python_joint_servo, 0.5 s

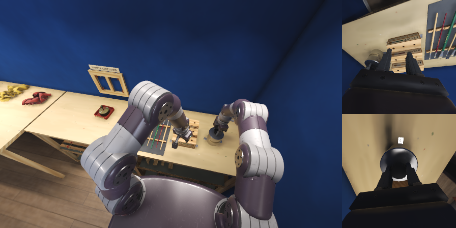R joints 1 55 19 68 1 38 -109, 550 -197 881, 0 1 -100, -96 -29 0, 38. L joints -26 13 39 104 1 10 0, 404 20 971, 22 -11 -97, 43 90 -1, 40. Torso joints 771. Base. Head 12 50. Camera 19 16 1643, 63 13 -77, 21 -98 0
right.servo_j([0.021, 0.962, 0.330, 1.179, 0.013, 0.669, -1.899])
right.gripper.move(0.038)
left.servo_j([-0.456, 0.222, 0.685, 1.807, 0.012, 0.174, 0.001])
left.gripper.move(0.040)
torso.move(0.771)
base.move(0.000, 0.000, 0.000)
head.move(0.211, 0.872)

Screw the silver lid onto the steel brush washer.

right.servo_j([0.022, 0.962, 0.331, 1.176, 0.011, 0.674, -1.229])
right.gripper.move(0.000)
left.servo_j([-0.457, 0.221, 0.686, 1.808, 0.010, 0.173, 0.003])
